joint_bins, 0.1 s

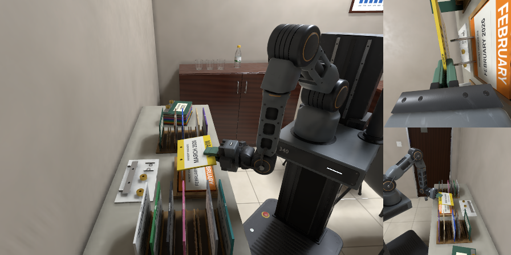R joints 8 48 131 -118 81 85, 419 -213 128, 34 -93 -14, -12 11 -99, 5. Torso joints 546. Base. Camera 908 212 569, -61 -64 -46, -72 70 -1

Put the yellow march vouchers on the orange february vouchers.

128 130 127 129 129 128 0 128 128 128 128
